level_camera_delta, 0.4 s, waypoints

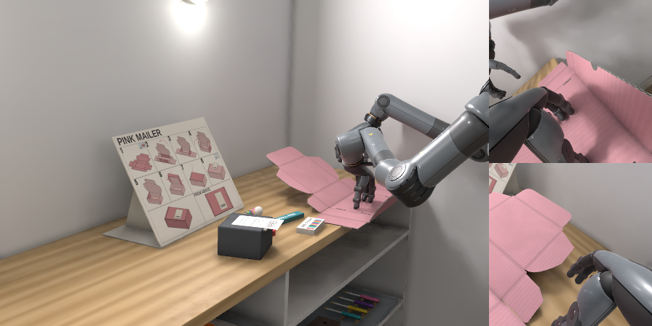R 392 465 2165, -2 97 -24, -95 5 32, 70, tips 17 4 124, 28 90 125, 6 90 125, -16 90 121. L 377 538 1880, -3 100 3, -54 1 -84, 69, tips 17 -4 124, 27 -90 125, 6 -90 124, -16 -90 121. Base. Camera 1406, 0 22 98, 100 -2 0

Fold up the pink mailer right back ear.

R514558465498499497500t500500500i500500500m500500500r500500500 L499510498499500500501t501499500i500499499m500500501r500501500 B500500500
